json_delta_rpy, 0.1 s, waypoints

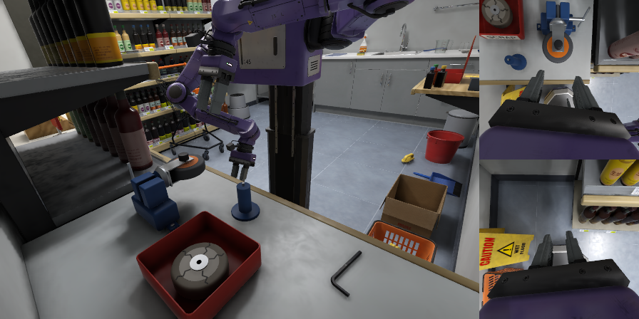R 306 -19 746, 50 2 -87, 11 -99 4, 28. L 489 67 1105, 40 -11 -91, -27 -96 0, 57. Base. Camera 912 505 1252, -69 -57 -45, -60 79 -8

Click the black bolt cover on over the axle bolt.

{"right": {"position": {"x": 0.4, "y": 0.8, "z": 0.3}, "rotation": {"roll": -0.1, "pitch": -0.5, "yaw": 0.1}}, "left": {"position": {"x": -1.9, "y": 0.3, "z": 0.5}, "rotation": {"roll": 0.1, "pitch": 0.4, "yaw": -0.5}}}
